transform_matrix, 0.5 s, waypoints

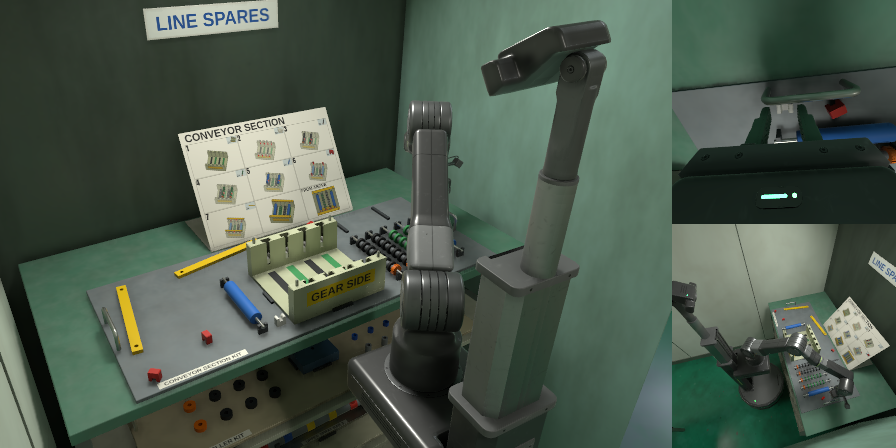R 599 -420 54, 0 0 -100, -100 -6 0, 36. Base. Camera -639 606 873, 76 -42 -49, -48 -88 1
matrix: 0.061 -0.998 -0.001 0.599 -0.998 -0.061 0.003 -0.420 -0.003 0.001 -1.000 0.054; gripper: 0.036
base: 0.000 0.000 0.000

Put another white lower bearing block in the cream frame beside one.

matrix: 0.048 -0.999 -0.002 0.598 -0.999 -0.048 0.000 -0.420 0.000 0.002 -1.000 0.035
